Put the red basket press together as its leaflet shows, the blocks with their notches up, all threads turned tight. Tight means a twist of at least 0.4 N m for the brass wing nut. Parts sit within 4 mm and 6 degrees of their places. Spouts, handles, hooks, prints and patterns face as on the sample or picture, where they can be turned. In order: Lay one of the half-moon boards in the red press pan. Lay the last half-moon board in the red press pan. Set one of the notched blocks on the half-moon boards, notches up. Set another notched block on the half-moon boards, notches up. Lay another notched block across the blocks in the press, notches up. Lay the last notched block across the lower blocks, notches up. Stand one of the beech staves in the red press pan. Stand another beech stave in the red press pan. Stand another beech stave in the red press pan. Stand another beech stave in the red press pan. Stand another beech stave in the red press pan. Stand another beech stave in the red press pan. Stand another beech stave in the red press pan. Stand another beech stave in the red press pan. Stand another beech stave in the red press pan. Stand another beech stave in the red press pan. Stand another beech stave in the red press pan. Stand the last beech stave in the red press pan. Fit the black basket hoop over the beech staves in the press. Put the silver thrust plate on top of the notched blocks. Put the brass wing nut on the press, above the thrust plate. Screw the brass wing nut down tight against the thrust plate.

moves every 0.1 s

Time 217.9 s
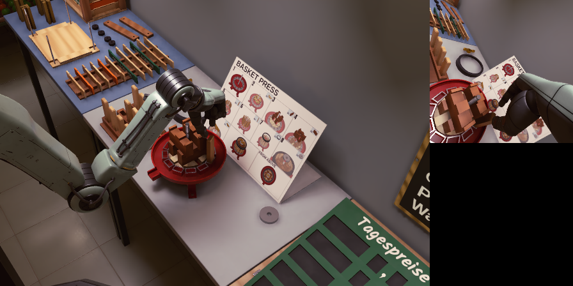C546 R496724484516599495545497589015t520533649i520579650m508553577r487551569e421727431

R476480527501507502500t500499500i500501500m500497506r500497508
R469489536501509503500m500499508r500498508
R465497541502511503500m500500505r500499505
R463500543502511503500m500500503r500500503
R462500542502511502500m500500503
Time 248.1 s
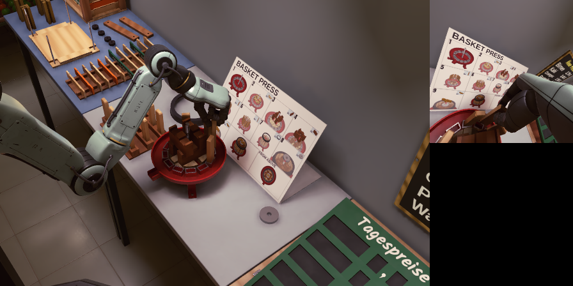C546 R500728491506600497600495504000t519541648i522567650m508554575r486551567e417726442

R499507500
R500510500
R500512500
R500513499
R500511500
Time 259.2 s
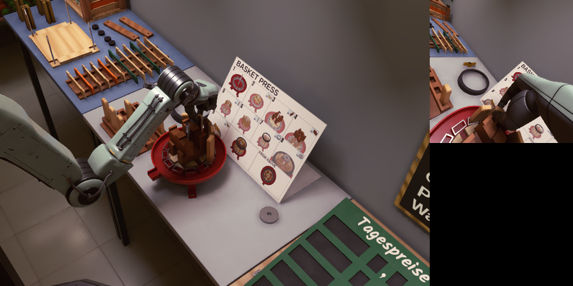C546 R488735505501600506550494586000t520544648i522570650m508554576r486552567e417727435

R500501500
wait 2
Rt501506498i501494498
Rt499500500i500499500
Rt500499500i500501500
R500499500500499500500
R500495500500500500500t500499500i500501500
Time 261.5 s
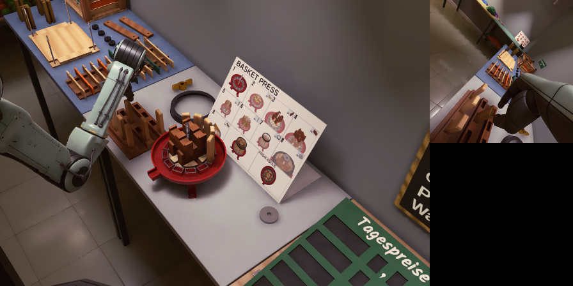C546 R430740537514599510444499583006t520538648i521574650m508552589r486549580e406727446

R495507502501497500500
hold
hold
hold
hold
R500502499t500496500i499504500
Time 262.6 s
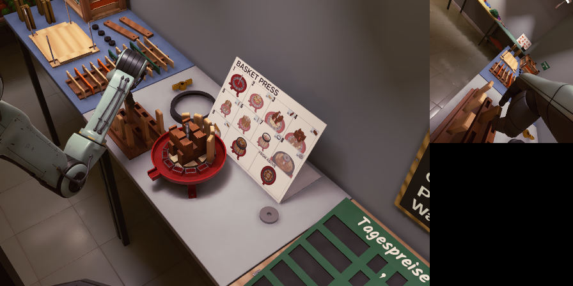C546 R430747537513598512442498581017t519531648i520581650m508552589r486549580e404729443

R500503500
hold
R500500500
hold
Rt500502500i500499500
Rt500505500i500495500
Rt500505500
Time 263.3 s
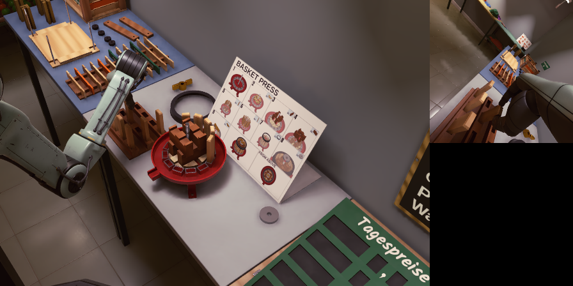C546 R430748537513598512442498581013t519534649i520578650m508552589r486549580e403729443

Rt500504500i500495500
Rt500501500
Rt501503499i501495499m500500499r500500499
Rt501508498i502491498m500500497r500500496
Rt501512496i502488496m500500496
Rt501512497m500500496r500500496
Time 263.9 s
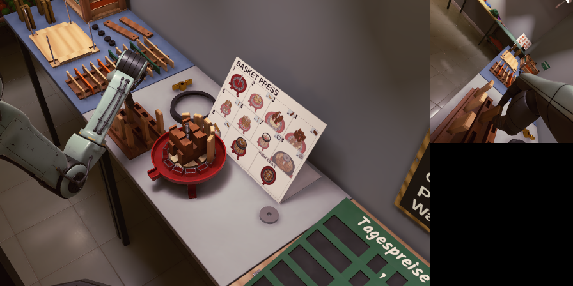C546 R430748537513598512442498581009t520535648i521575650m508552587r486549576e403729443

R500496500t501513497i501488497m500500496r500500497
R500490500m500500496r500500497
R500477500i502488497m500500496r500501497
R500464499m500500496r500501497
R502456498500501501500
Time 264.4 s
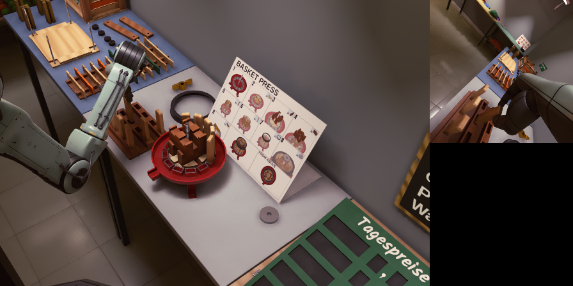C546 R430738537513598512442498581009t520536648i521575650m509553580r486550571e406727446

R504453495499504501500m500500497r500501497
R510455488499509500500
R516462481500515500500m500501498r500501498
R521476475500520500500
R524489472499523500500
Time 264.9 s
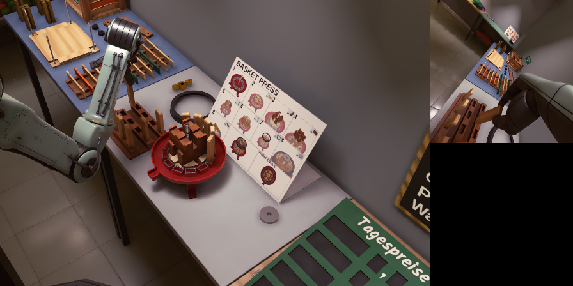C546 R437717529515598509461497592009t520536648i521575650m509553577r486551568e411724451

R525496470499524500500
R525500470499524500500
R524501471499525500500
R524502470499525500500
R525504470499524500500
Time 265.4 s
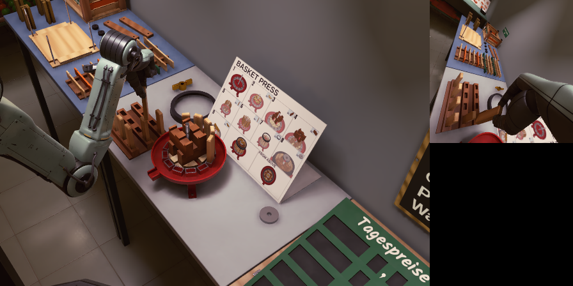C546 R450716512516599501507498600009t520536648i521575650m509554577r486551568e410728442

R525508471499524500500
R523517474499522499500
R519526478499518499500
R512523485499512499500
R506515492499506499500
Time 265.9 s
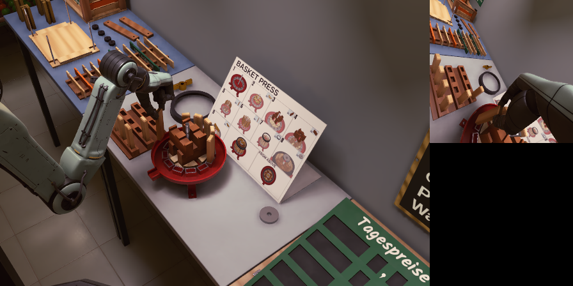C546 R461725499515599495541498591009t520536648i521575650m509554577r486551568e403732432

R503508497
R501504500
hold
hold
hold
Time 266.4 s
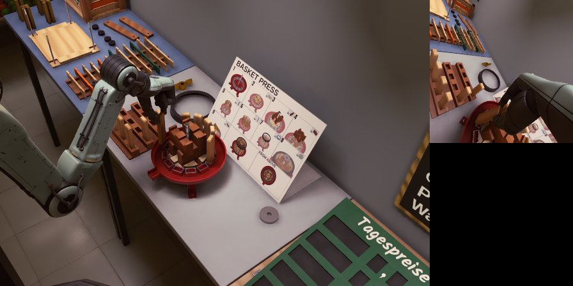C546 R461727498516599494543499590009t520536648i521575650m509553577r486551568e402732431

R503500499501501499500
R505501497
R507502496501501499500
R507503496502501499500
R505504497
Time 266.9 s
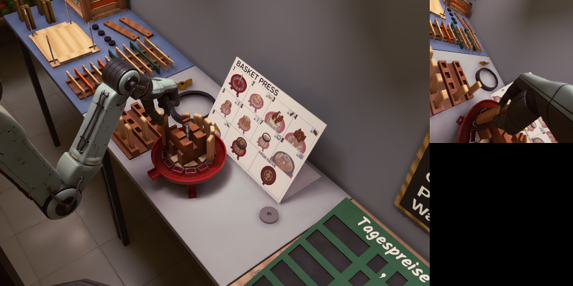C546 R464728497517598496544496590009t520536648i521575650m509554577r486551568e401732429

R503504498
R502506500
R501508500
R500510500
R499510500
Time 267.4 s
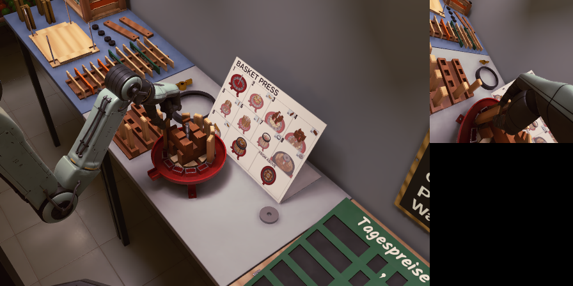C546 R465732497517598496544496590009t520536648i521575650m509553577r486551568e399733427

R499508500
R500506500
hold
hold
R500501500
hold
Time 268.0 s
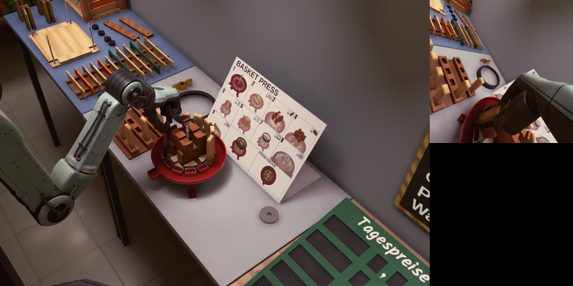C546 R465734497518598496544496590009t519536648i521575650m509554577r486551568e397733425

Rt502509498i501490497m500500499
Rt500503499i500497499
Rt500499500i500501500m500500501
Rm500500501
Ri500501500
Rt500499500i500501500
Rt500497500i500503500
Rt501496500i500503500
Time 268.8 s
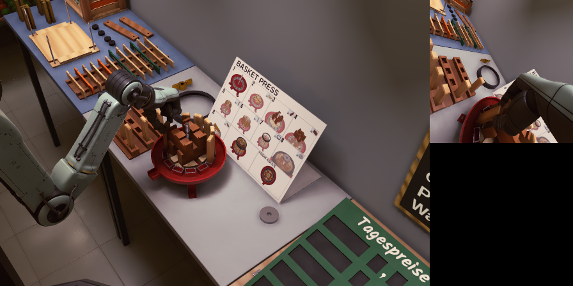C546 R465735497517598496544496590014t519533648i521578650m509553577r486551568e397733425

Rt500498500i499503500m500499502r500499502
Rm500499507r500499506
Rm500499508r500499506
Rm500498505r500499507
Rm499499504r500499506
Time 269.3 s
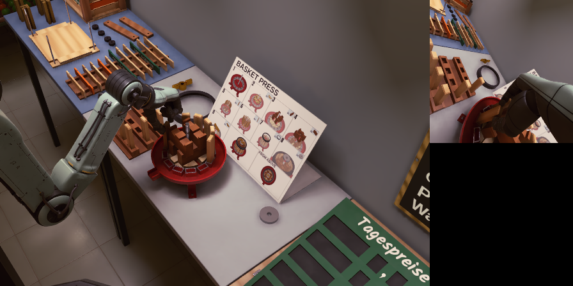C546 R465735497517598496544496590016t519531648i520582650m509552585r486549575e397733425

Rm499500503
hold
R500499500m500501502
R500496500m500501502e499496499
R500489500m500501502e499489499
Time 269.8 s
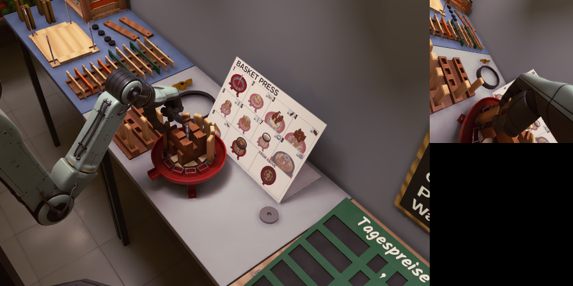C546 R465733497517598496544496590017t519531648i520582650m508552588r486549579e397733425

R500482500e499482500
R500476500e501479501
R500473500r500500501e502478502
R500475500e501478501
R500478500e500479500
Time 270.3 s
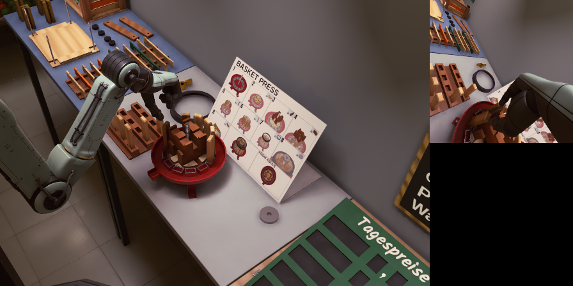C546 R465721497517598496544496590017t519531648i520582650m508552589r487549580e398721426

R500479500e500480500
R500479500e500480500
R500479500e500480500
R500480500e499480499
R500483500e497480498
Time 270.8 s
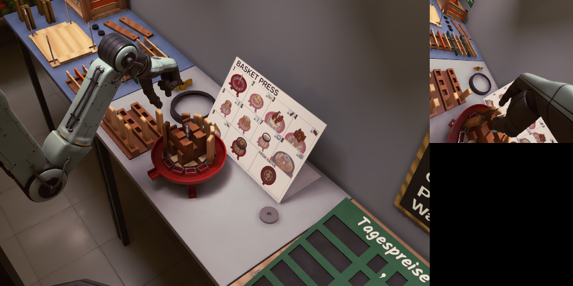C546 R465708497518598496544496590017t519531648i520582650m508552589r486549580e398710426

R500489500e496483496
hold
hold
hold
hold
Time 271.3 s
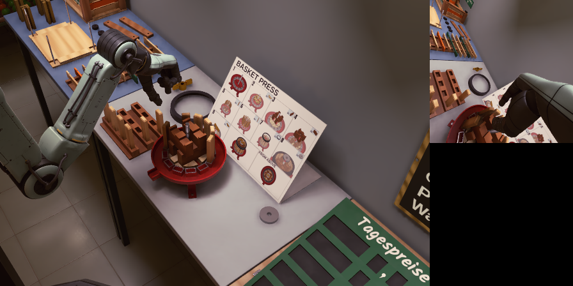C546 R465707497517598496544496590017t519531648i520582650m508552589r486549580e397706425

hold
R498500502500501500500
R493501505501503501500
R482505512501506502500
R472511519501510502500
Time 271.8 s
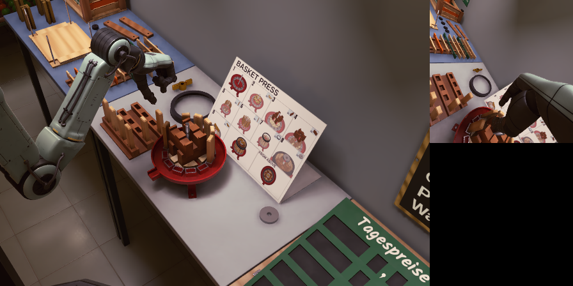C546 R460709501515599496550496586017t519531648i520582650m508552589r486549580e395706425

R465521525502512503500
R460529528503514504500
R459533529503514504500
R459535529503514504500
R458535529504515503500
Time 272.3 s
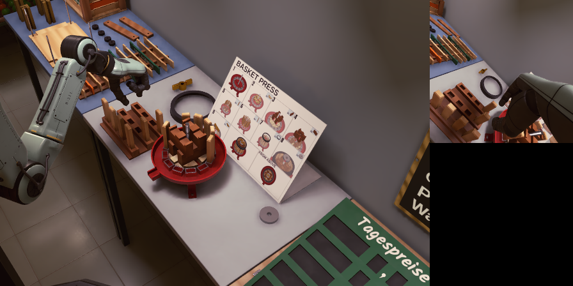C546 R437726516508600497572496569017t519531648i520582650m508552589r486549580e388707421

R458535529505515503500
R461534527504513503500
R466531523504511503500
R477521516503508503500
R488511508502504502500
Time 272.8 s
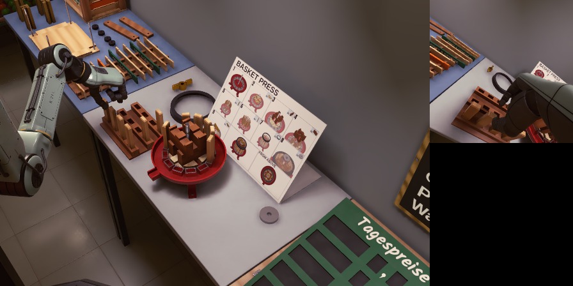C546 R420741529504600502585496553017t519531648i520582650m508552589r486549580e386706424

R496504503501502501500
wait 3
R500500500
hold
hold
R500501499
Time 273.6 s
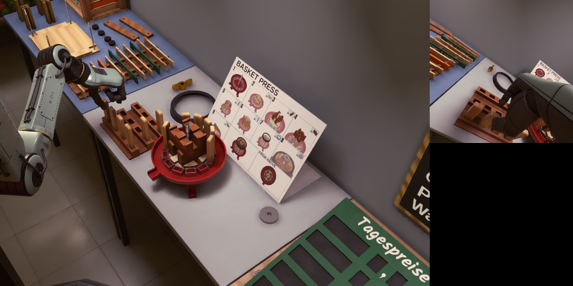C546 R419742529503600503585496552017t519531648i520582650m508552589r486549580e386706425

R500504498500500501500
R500509498
R500513499
R500512500
R500508500
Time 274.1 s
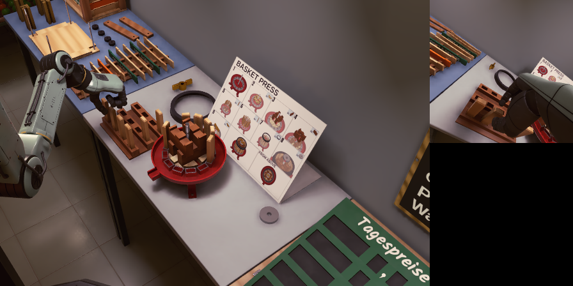C546 R419747528502600502585497552017t519531648i520582650m508552589r486549580e386706423

R500504500
hold
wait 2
Rt500503500i500495499
Rt500504500i501493499
Rt500504500i501494500
